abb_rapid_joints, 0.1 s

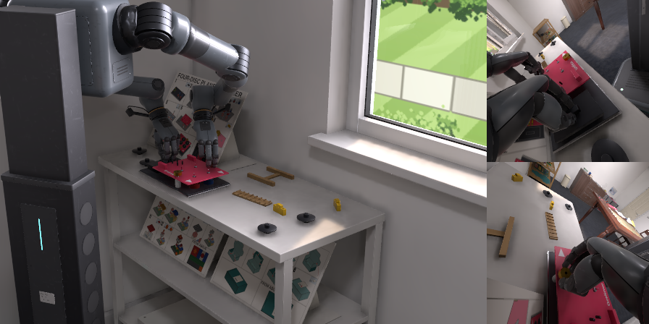R joints 52 41 -78 63 -101 97 6, 451 -224 67, 1 0 -100, -88 -47 -1, 18, tips 16 28 123, 25 64 124, 6 62 124, -13 40 61. L joints 44 16 -60 66 84 -68 -80, 481 -47 47, 0 0 -100, 52 86 -1, 9, tips 17 -33 123, 24 -57 125, 6 -58 125, -14 -43 56. Torso joints 772. Base. Camera -1543 -1036 849, 89 31 -34, 33 -94 0
T_ROB_R: MoveAbsJ [52.4,40.7,-78.3,62.9,-100.9,97.1,5.8], vmax, fine, tool0;
T_ROB_R: g_MoveTo 18.4;
T_ROB_R: Set_thumb [15.8,28.1,123.2];
T_ROB_R: Set_index [25.1,63.9,124.4];
T_ROB_R: Set_middle [5.6,62.1,123.6];
T_ROB_R: Set_ring [-13.2,40.0,60.6];
T_ROB_L: MoveAbsJ [44.4,15.6,-59.7,65.7,84.4,-68.5,-80.0], vmax, fine, tool0;
T_ROB_L: g_MoveTo 8.5;
T_ROB_L: Set_thumb [16.5,-32.5,123.1];
T_ROB_L: Set_index [24.4,-57.3,124.7];
T_ROB_L: Set_middle [5.6,-57.7,124.6];
T_ROB_L: Set_ring [-13.6,-43.0,56.3];
Set_torso [771.5];
Set_base [0.0,0.0,0.0];

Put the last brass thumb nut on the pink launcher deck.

T_ROB_R: MoveAbsJ [47.6,41.9,-71.0,57.5,-91.1,95.1,21.8], vmax, fine, tool0;
T_ROB_R: g_MoveTo 3.0;
T_ROB_R: Set_thumb [18.8,45.6,117.8];
T_ROB_R: Set_index [24.1,55.6,121.9];
T_ROB_R: Set_middle [5.6,55.8,121.2];
T_ROB_R: Set_ring [-13.2,40.5,58.5];
T_ROB_L: MoveAbsJ [44.3,15.3,-59.8,64.9,84.3,-68.2,-80.5], vmax, fine, tool0;
T_ROB_L: g_MoveTo 0.0;
T_ROB_L: Set_thumb [18.8,-51.0,116.2];
T_ROB_L: Set_index [23.5,-46.7,120.8];
T_ROB_L: Set_middle [5.6,-49.5,120.7];
T_ROB_L: Set_ring [-13.5,-43.0,56.4];
Set_base [0.0,-0.1,0.0];
